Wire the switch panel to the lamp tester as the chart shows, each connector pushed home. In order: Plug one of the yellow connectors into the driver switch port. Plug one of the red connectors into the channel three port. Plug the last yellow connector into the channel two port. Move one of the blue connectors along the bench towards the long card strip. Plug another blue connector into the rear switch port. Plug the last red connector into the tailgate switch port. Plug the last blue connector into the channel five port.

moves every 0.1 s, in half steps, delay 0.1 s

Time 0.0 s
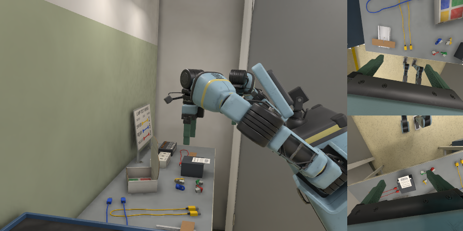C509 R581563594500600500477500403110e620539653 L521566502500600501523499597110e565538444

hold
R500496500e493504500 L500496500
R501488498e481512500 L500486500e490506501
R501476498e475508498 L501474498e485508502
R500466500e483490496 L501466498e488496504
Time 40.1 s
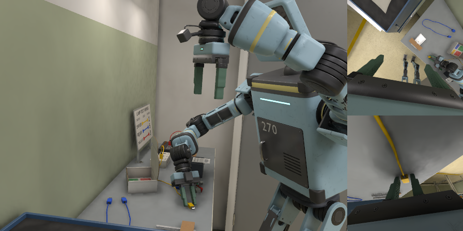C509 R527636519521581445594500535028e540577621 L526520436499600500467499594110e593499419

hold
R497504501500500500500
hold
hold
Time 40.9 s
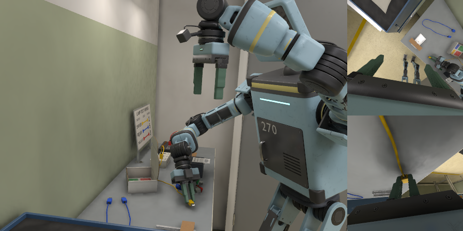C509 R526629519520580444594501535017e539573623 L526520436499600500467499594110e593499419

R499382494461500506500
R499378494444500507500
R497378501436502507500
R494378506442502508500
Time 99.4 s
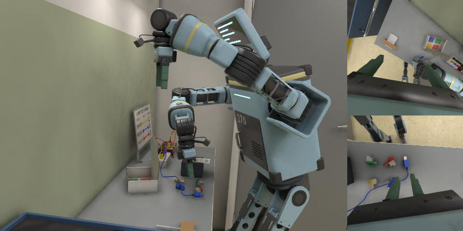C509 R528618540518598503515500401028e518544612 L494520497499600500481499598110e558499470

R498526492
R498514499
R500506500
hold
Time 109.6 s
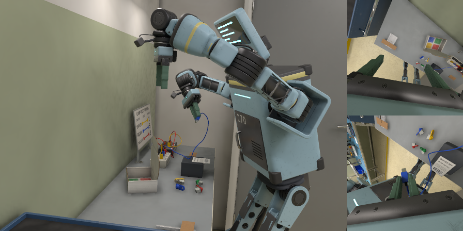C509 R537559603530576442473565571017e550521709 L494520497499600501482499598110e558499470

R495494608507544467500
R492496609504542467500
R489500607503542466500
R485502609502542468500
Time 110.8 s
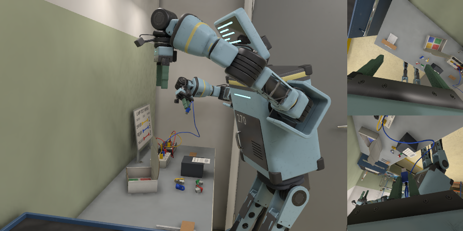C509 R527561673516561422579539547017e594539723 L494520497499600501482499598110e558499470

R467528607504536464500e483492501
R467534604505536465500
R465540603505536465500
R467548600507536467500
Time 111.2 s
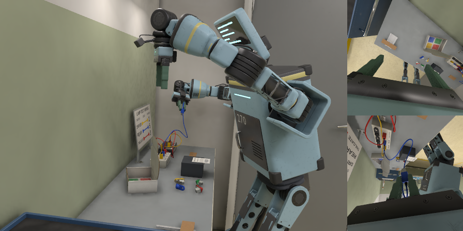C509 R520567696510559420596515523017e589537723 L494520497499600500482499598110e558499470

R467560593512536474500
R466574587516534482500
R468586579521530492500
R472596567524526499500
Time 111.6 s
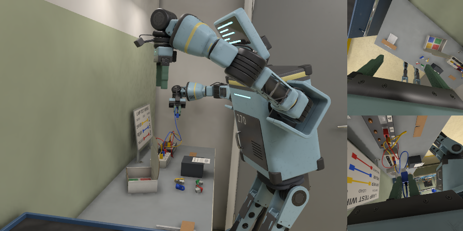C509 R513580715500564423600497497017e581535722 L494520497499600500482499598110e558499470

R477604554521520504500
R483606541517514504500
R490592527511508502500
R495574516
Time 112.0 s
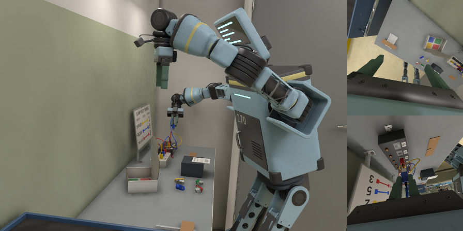C509 R509602725489573432599500484017e573536720 L494520497499600500482499598110e558499470

R498548506
R499526502
R500512500
R500506500
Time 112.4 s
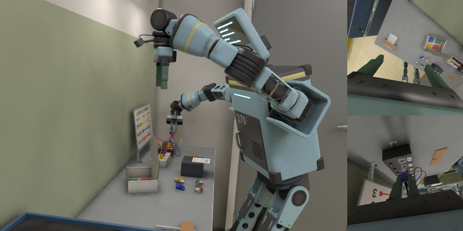C509 R508611726489574433599500483017e569538719 L494520497499600500482499598110e558499470

hold
hold
hold
R499506497
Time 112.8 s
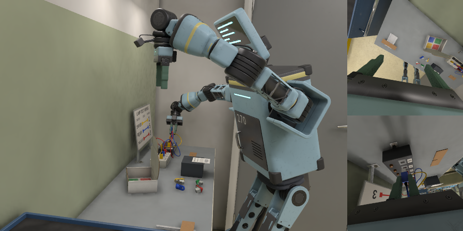C509 R508611726489574433599500483017e569538719 L494520497499600500482499598110e558499470

R497514493499500502500
R497520493
R500520496498500499500
R499518497
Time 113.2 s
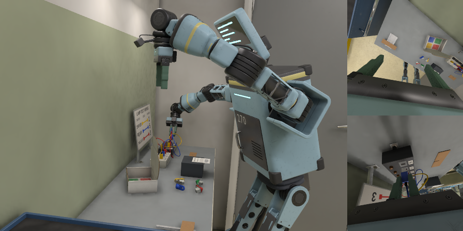C509 R508615725488573433599500483017e567539718 L494520497499600500482499598110e558499470

R500514500
R500512500
R500512500
R500510500
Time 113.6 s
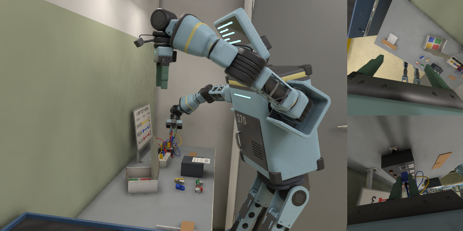C509 R508618725488573433599500483017e565541717 L494520497499600500482499598110e558499470

R500512500
R500516500
R500518500
R500514500
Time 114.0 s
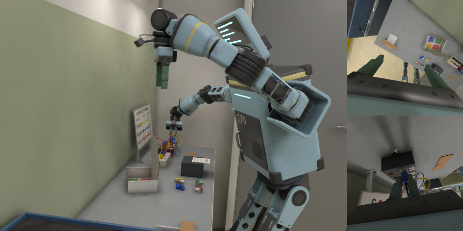C509 R508620725488572432599501483017e563542716 L494520497499600501482499598110e558499470

hold
hold
hold
R500528500506498499500
R500544500
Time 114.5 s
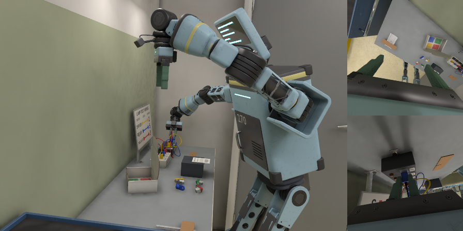C509 R508620725488572432599501483017e562543716 L494520497499600501482499598110e558499470

R500538500506500499500
hold
hold
hold
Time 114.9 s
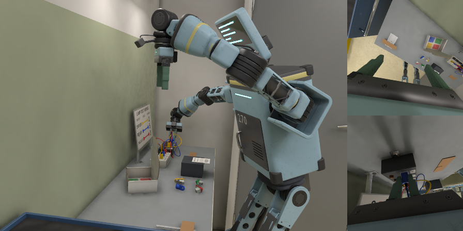C509 R508622724487572432599502483017e561544715 L494520496499600501482499598110e558499470

R499514502505498496500
R499498502502498497500
R499494502
hold
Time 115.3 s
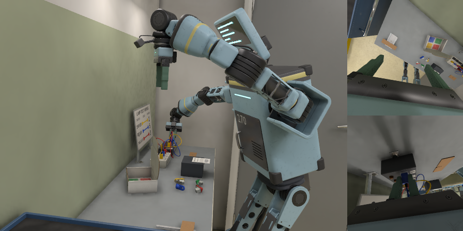C509 R508622724489572432599500485017e562544716 L494520497500600500481499598110e558499470

hold
hold
R501494503499502502511
hold
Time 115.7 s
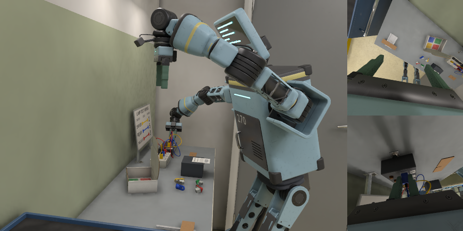C509 R508622724489573433599500484017e562543716 L494520497499600500482499598110e558499470

R502496501500500500500
hold
hold
hold
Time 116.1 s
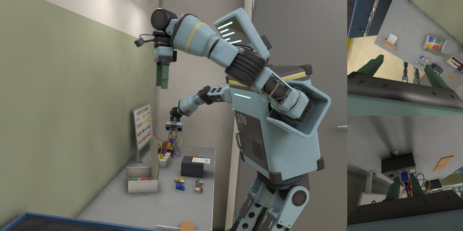C509 R508621725489573432599501484028e563543716 L494520497499600500482499598110e558499470

hold
R503478521
R506450539
R511420538
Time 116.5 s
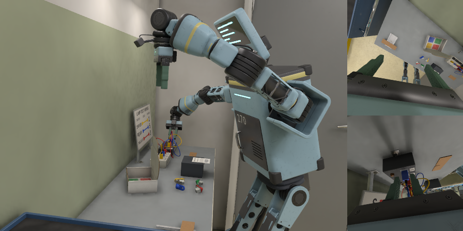C509 R508616729488573432599501484028e563542716 L494520497499600500482499598110e558499470

R521400527
R541400510
R560412495
R563430490
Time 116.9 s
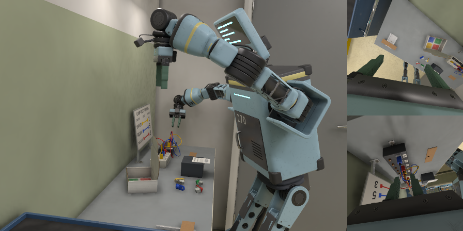C509 R517595732489573433599500484028e581535722 L494520497499600501482499598110e558499470

R553450491
R536470492
R519486496
R509494496
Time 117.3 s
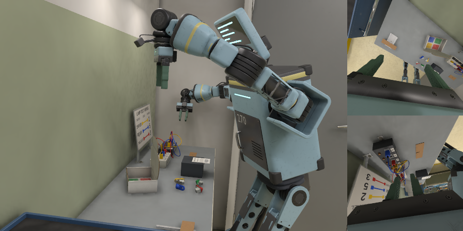C509 R525587731489573433599500484028e594534723 L494520497499600501482499598110e558499470

R506496499
Re506510499
hold
R500502500499500502500
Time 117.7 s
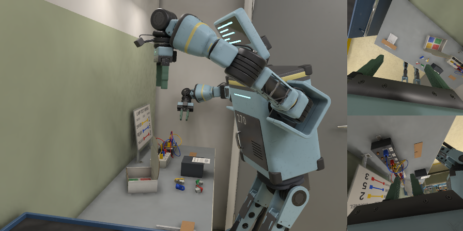C509 R526587730489573433599500484028e595536723 L494520497499600500482499598110e558499470

R500502500
hold
hold
hold
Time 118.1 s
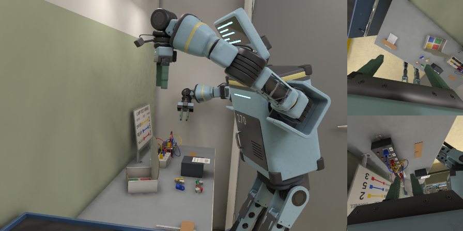C509 R526587730488573432599501484028e595536723 L494520497499600500482499598110e558499470

hold
hold
hold
hold
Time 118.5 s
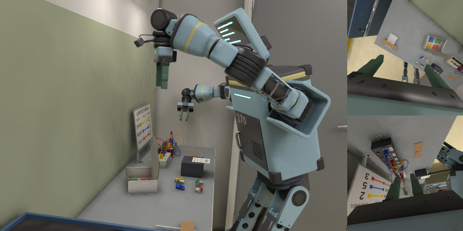C509 R526587730488573432599501484028e595536723 L494520497499600500482499598110e558499470

hold
hold
hold
hold
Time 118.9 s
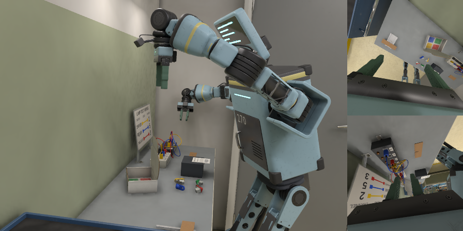C509 R526587730488573432599501484028e595536723 L494520497499600500482499598110e558499470

done
